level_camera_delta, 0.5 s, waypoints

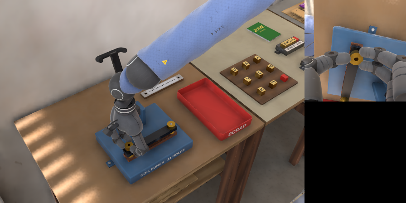R -80 887 680, 1 100 -1, -70 1 72, 15, tips 0 -20 158, 15 17 160, -15 19 160. Camera 1779, -1 71 71, 100 1 0

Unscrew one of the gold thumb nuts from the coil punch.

R498484502500510500485t500506498i500494497m500492496
